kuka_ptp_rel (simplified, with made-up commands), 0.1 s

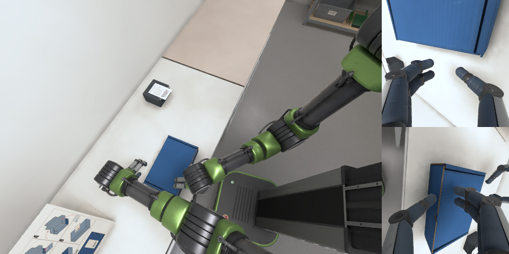R joints -43 4 94 4 -104 34, 446 65 110, 54 9 -84, 83 14 55, 31, tips 0 -25 145, 12 23 147, -12 23 147. L joints -10 36 44 -6 -78 -89, 654 54 95, -7 -56 -83, 16 81 -56, 38, tips 0 27 145, 12 -29 147, -12 -27 146. Torso joints 805. Base. Camera 355 138 903, 16 -39 -91, -96 -29 -4

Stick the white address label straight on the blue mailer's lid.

R: PTP_REL {A1 0.05, A2 0.05, A3 -0.09, A4 0.01, A5 0.02, A6 -0.05}
R: GRIP(31.8)
R: SET_index({index_x 0.0, index_y 1.2, index_z -0.1})
L: PTP_REL {A1 0.05, A2 0.13, A3 0.02, A4 0.01, A5 -0.17, A6 -0.07}
L: GRIP(37.4)
